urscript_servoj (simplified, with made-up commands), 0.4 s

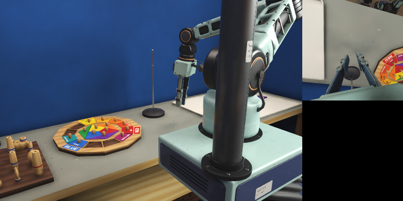R joints 80 65 78 107 -67 66 -6, 478 -211 108, 10 6 -99, -44 90 1, 29. Torso joints 360. Base. Camera -356 468 448, 81 -51 -30, -54 -84 -2
servoj([1.3882, 1.1353, 1.3586, 1.8591, -1.1741, 1.1451, -0.1005])
rq_move(202)
set_torso([0.360])
set_base([0.000, 0.000, 0.0000])

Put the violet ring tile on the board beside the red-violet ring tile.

servoj([1.3930, 1.1350, 1.3548, 1.8499, -1.1694, 1.1481, -0.1105])
